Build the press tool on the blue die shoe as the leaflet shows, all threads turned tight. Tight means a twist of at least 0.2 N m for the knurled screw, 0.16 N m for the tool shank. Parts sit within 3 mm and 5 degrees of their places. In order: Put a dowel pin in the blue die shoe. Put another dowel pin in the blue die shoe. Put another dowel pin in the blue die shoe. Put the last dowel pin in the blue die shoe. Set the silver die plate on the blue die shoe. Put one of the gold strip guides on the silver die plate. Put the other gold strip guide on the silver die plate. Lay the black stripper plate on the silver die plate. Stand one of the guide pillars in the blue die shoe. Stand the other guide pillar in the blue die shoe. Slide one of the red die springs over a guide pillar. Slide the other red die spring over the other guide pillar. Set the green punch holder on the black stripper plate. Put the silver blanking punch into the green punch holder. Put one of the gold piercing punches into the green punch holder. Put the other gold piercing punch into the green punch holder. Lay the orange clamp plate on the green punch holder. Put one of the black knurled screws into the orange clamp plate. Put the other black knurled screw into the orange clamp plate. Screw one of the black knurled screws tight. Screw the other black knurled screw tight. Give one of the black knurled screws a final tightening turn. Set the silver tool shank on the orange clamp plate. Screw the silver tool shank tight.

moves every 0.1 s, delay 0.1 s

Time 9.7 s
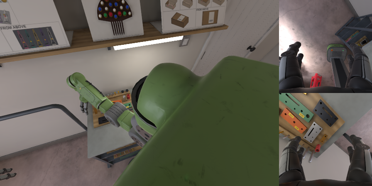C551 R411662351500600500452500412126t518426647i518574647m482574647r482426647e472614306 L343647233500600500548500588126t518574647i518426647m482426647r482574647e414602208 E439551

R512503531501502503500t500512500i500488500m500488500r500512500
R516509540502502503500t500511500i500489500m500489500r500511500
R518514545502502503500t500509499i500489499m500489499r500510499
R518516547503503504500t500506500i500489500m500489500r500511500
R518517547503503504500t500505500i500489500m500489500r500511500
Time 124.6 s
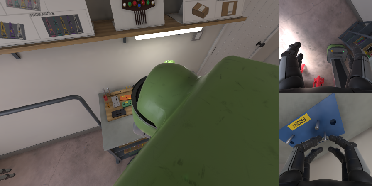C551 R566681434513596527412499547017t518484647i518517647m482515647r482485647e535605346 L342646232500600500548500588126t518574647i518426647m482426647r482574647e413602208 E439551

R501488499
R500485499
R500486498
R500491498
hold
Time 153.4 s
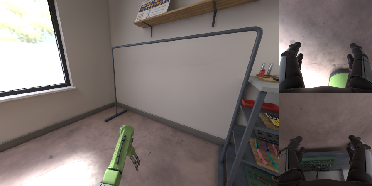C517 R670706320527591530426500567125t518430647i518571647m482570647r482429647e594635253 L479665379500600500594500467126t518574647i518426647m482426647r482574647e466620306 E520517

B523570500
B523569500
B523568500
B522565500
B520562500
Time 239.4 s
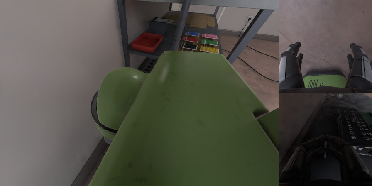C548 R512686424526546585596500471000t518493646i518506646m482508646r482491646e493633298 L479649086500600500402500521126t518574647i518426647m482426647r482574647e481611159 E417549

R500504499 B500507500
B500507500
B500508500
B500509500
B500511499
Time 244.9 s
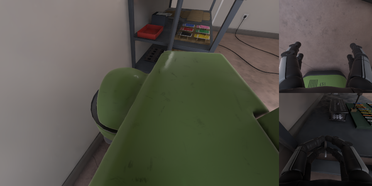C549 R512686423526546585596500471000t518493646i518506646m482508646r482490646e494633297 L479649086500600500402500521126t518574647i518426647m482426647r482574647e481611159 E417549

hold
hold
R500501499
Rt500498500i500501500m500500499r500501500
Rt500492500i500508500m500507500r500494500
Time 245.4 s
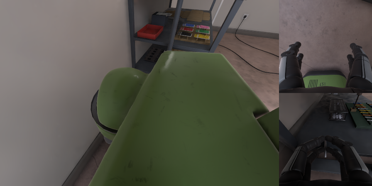C549 R512686422526546585596500471000t518493646i518506646m482508646r482490646e493633296 L479649086500600500402500521126t518574647i518426647m482426647r482574647e481611159 E417549

Rt500488501i500513501m500511501r500490501
R500500500t500489501i500512501m500511501r500490501
Rm500509501r500489501
Ri500504500m500506501r500491501
hold
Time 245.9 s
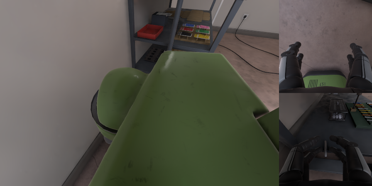C549 R512686422526546585596499471023t518480647i518519647m482519646r482482646e493633296 L479649086500600500402500521126t518574647i518426647m482426647r482574647e481611159 E417549

Rr500495501
hold
R500499500
R500497500
R500494500m500499500r500499501
R500493500r500503500
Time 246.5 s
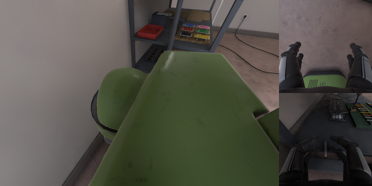C549 R512686422526546585596499471024t518480647i518520647m482522647r482477647e493632296 L479649086500600500402500521126t518574647i518426647m482426647r482574647e481611159 E417549

R500495499
Rr500504499
R500499500
hold
hold
B501505500
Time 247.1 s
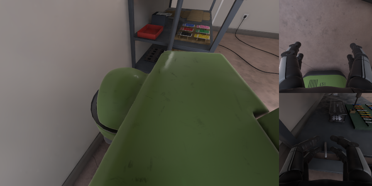C549 R512684422526546585596499471024t518480647i518520647m482521647r482480646e493632295 L479649086500600500402500521126t518574647i518426647m482426647r482574647e481611159 E417549

B502517500
B505532500
B506543500
B507546500
B506541500
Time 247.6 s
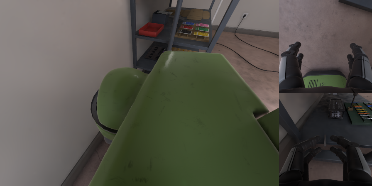C549 R512683422526546585596499471024t518480647i518520647m482520647r482480646e493632295 L479649086500600500402500521126t518574647i518426647m482426647r482574647e481611159 E417549

B504528500
B502513499
hold
hold
R500500500
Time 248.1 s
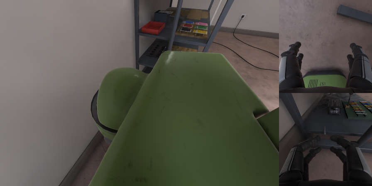C548 R513683423526546585596499471024t518480647i518520647m482520647r482480646e494632296 L479650087500600501402500521126t518574647i518426647m482426647r482574647e482611160 E417549

hold
hold
hold
Re500496501
hold
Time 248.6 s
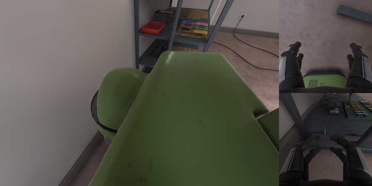C548 R513683422526546585596499471024t518480647i518520647m482520647r482480646e494632296 L479650087500600500402500521126t518574647i518426647m482426647r482574647e482611159 E417549

hold
hold
hold
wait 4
R501503501501500500500t500501500m500499500
R501506503502500500500t500505498i500494498m500494498r500505498
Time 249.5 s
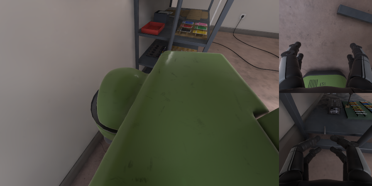C548 R513684422526546585596499471024t518480647i518520647m482520647r482480646e494632296 L479650087500600500402500521126t518574647i518426647m482426647r482574647e482611160 E417549

R501510505503500499500t500503500i500498500m500497500r500502500
R501514506504501498500t500503499i500497499m500496499r500503499
R501516507506501499500t500504499i500494498m500493498r500507498
R501516507506500499500t500499501i500500501m500501501r500500501
R501516507506500498500t500498501m500502501
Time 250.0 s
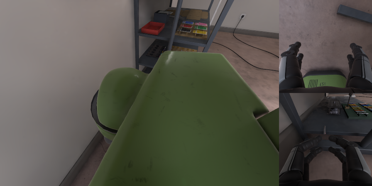C548 R513690425528538588595500470014t518485645i518515645m482514645r482485645e494637298 L479650087500600500402500521126t518574647i518426647m482426647r482574647e482611159 E417549

R500501500500500500500
Rt500499500
hold
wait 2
R500503501
R501503504
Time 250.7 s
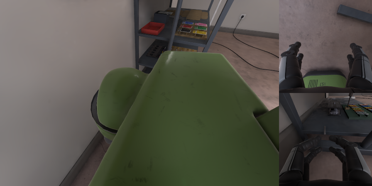C548 R513690426528537588595500470019t518482647i518517647m482517647r482483647e494639299 L479651087500600500402500521126t518574647i518426647m482426647r482574647e482612160 E417549

R502501508
R503500511499500501500
R504498514
R504500514
R504500513499500500500
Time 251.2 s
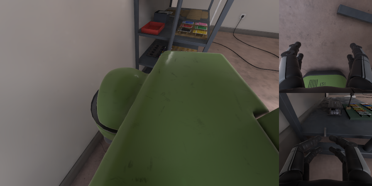C548 R515690430528538588595500470019t518482647i518517647m482517647r482483647e495637304 L479650087500600500402500521126t518574647i518426647m482426647r482574647e482611159 E417549

R503500512
R502501509499501500500
R502502506
R501501503
hold
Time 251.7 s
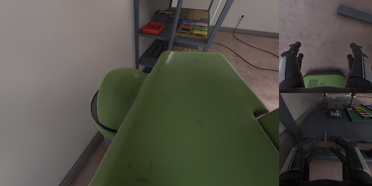C548 R516690436529539587595500469019t518482647i518517647m482517647r482483647e495636310 L479650087500600500402500521126t518574647i518426647m482426647r482574647e482611159 E417549

hold
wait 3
R500502501
hold
hold
hold
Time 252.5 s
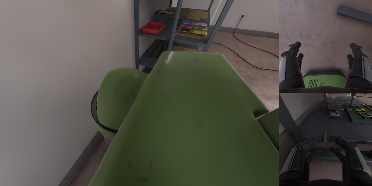C548 R516690436528539587595500469019t518482647i518517647m482517647r482483647e495635311 L479650087500600500402500521126t518574647i518426647m482426647r482574647e482611159 E417549

R500503499
R500505500
R500507501
R500508501
R501510500
R501511500
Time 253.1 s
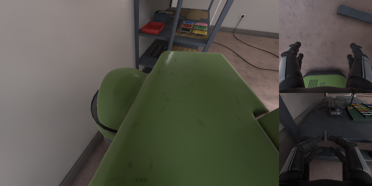C548 R516692436528539588595500469019t518482647i518517647m482517647r482483647e495636311 L479650087500600500402500521126t518574647i518426647m482426647r482574647e482611159 E417549

R500510501
R500510501
R500508500
R501506500
hold
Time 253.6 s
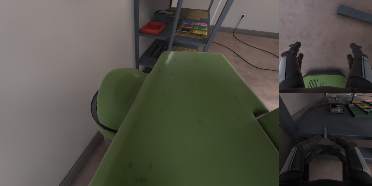C548 R516696437528539588595500469019t518482647i518517647m482517647r482483647e495638313 L479650087500600500402500521126t518574647i518426647m482426647r482574647e482611160 E417549

R500506499
hold
Rm500501500
Rr500498500
hold
Rr500498501
R500505498m500501501
R500503499499500501500
R501502499497500501500r500498501
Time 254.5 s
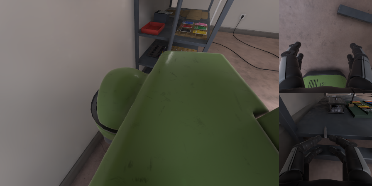C548 R516696437528539588595500469019t518482647i518517647m482517646r482483646e495638313 L479650087500600500402500521126t518574647i518426647m482426647r482574647e482611160 E417549

R501502500494500502500
R501502500493500503500r500498501
R500501500492500503500
R500501500491500503500
R500501501491500503500r500499500e502481510
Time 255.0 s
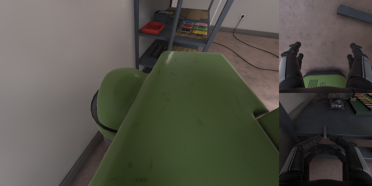C548 R516696437527549583595500469019t518482647i518517647m482518647r482482647e496631316 L479650087500600500402500521126t518574647i518426647m482426647r482574647e482611160 E417549

R501502502493499502500
R501503503495499501500m500499500
R501503503497500501500
R501504503r500499500
R501504502499500501500r500499500
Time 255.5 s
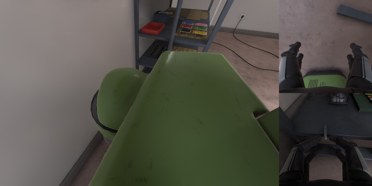C548 R516696438525558578595500470019t518482647i518517647m482517647r482482647e496625322 L479651087500600500402500521126t518574647i518426647m482426647r482574647e482612160 E417549

Rr500500501
Rr500500501
Rm500501500
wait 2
R501503500498501500500r500499500
R501502500497501501500
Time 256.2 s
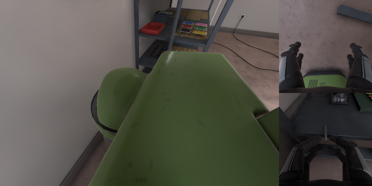C548 R516696438524559577595500470019t518482647i518517647m482518646r482483647e497624323 L479651087500600500402500521126t518574647i518426647m482426647r482574647e482612160 E417549

R501501500497500501500e501498502
Re500501500
R501501500499500500500
hold
Rr500501500
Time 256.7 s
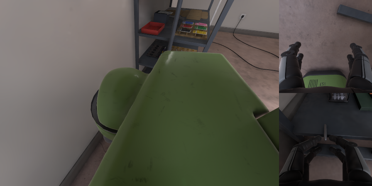C548 R517696438524562575595500470019t518482647i518517647m482518646r482482647e497622323 L479650087500600500402500521126t518574647i518426647m482426647r482574647e482611160 E417549

hold
hold
R500500501
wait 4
R500500500
R500499500t500503500i500497500m500498500r500503500
Rt500505500i500495500m500495500r500505500
Ri500495500r500505500
Rt500505500i500494500m500495500r500505500
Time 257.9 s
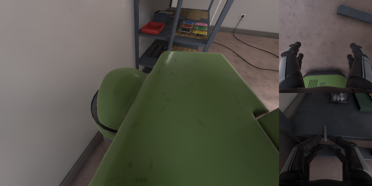C548 R517695438524562575595500469014t518485647i518515647m482516646r482485647e497622323 L479650087500600500402500521126t518574647i518426647m482426647r482574647e482611159 E417549

Rt500505500i500494500m500495500r500505500
Rt500505500i500494500m500495500r500505500
Rt500501500i500499500m500495500r500505500
Rm500495500r500506500
Rt500499499m500495500
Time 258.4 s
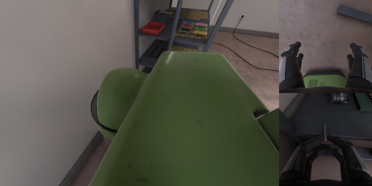C548 R517695438524562575595500469005t518490647i518510648m482509647r482492647e497622323 L479650087500600500402500521126t518574647i518426647m482426647r482574647e482611159 E417549

Rt500505498i500492497m500496498r500504498
Rt500509497i500487495m500492496r500508495
Rt500510496i500486494m500490494r500510494
hold
Rt500507497
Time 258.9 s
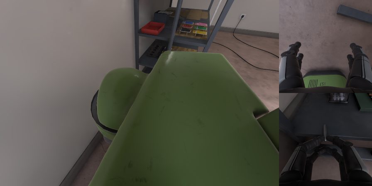C548 R517695438524562575595500469000t518492646i518507646m482506646r482494646e497622323 L479650087500600500402500521126t518574647i518426647m482426647r482574647e482611159 E417549

hold
Rm500491496
R501499500
R501498500
R500497500
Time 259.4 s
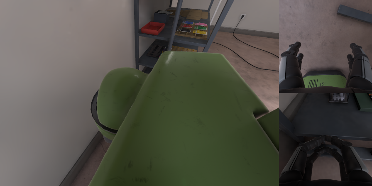C548 R517695438524562575595500470000t518493646i518505645m482506646r482495646e497622323 L479650087500600500402500521126t518574647i518426647m482426647r482574647e482611159 E417549

R500497502t500503499i500495498m500495498r500505498
R501497503t500501500i500497499m500498499r500503499
R502499504t500501499i500498499
R502500505i500497499
R501500505
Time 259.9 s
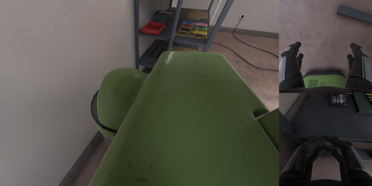C548 R517693439524562575595500469000t518493646i518505646m482507646r482494646e497621324 L479650087500600500402500521126t518574647i518426647m482426647r482574647e482612159 E417549

R501500503
hold
hold
R500501501
hold
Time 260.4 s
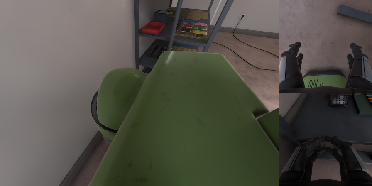C548 R517693441524562575595500469000t518492646i518505646m482507646r482494646e497620325 L479650087500600500402500521126t518574647i518426647m482426647r482574647e482612159 E417549

hold
B500501500
B501508500
B503519500
B504524500
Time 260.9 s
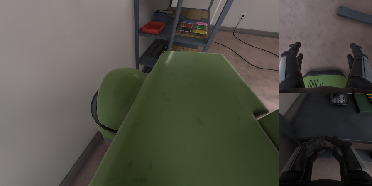C549 R517693440524562575595500469000t518492646i518505646m482507646r482494646e497620326 L479650086500600500402500521126t518574647i518426647m482426647r482574647e482611160 E417549

B503517500
hold
hold
hold
hold
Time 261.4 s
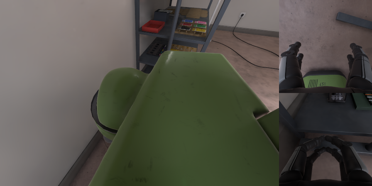C549 R517693440524562575595500470000t518492646i518505646m482507646r482494646e496620324 L479650086500600500402500521126t518574647i518426647m482426647r482574647e481611159 E417549

hold
hold
Rt500503499
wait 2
R500499500501500500500t500501500i500498499m500498499r500502499
R500499499503501499500t500495501i500505500m500504500r500495500
R500500499505502498500t500490501i500512501m500511501r500488501
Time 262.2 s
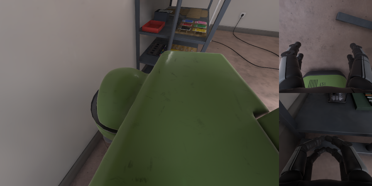C549 R517693440524561576595500469000t518492646i518506646m482507646r482494646e496620325 L479650086500600500402500521126t518574647i518426647m482426647r482574647e481611159 E417549

R499501498507502497500t500488501i500514501m500513501r500486501
R499500498509502497500t500492500m500510501
R499500498509502497500m500505500
R499500498509502497500
R499500498508502497500
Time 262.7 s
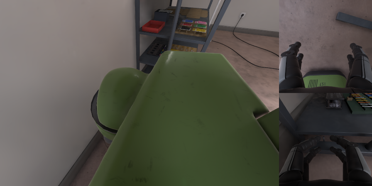C549 R517693440530549582594500466023t518480647i518520647m482520647r482480647e495629319 L479650086500600500402500521126t518574647i518426647m482426647r482574647e481611159 E417549

R499499498506501497500
R499498500505501498500
hold
R500499500
hold
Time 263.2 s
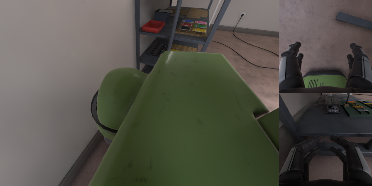C549 R516693439533541585593500464024t518480647i518520647m482520647r482480647e494635316 L479650086500600500402500521126t518574647i518426647m482426647r482574647e481611159 E417549

hold
hold
hold
R500499500
R500498500
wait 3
Rt500494500i500505500m500505500r500495500
R500500499501500500500t500489500i500511500m500511500r500490500
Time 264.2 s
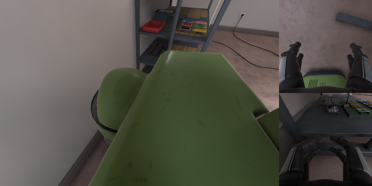C549 R516692439533541585593500464024t518480647i518520647m482520647r482480647e494635316 L479650086500600500402500521126t518574647i518426647m482426647r482574647e481611159 E417549

R499500499502500499500
R499500499503500499500
R499501499503500499500
R499501498503500499500t500499500
R498501498504500499500r500499499
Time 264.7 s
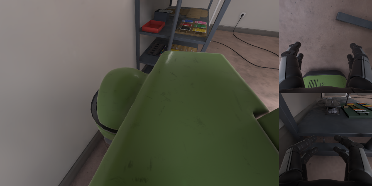C549 R516693439534537586593500464045t518470647i518531647m482531647r482470647e494637315 L479650086500600500402500521126t518574647i518426647m482426647r482574647e481611159 E417549

R498502498504500498500
R498501498504500498500
R498501498504500498500
R498500499504500499500
R499500499503500499500
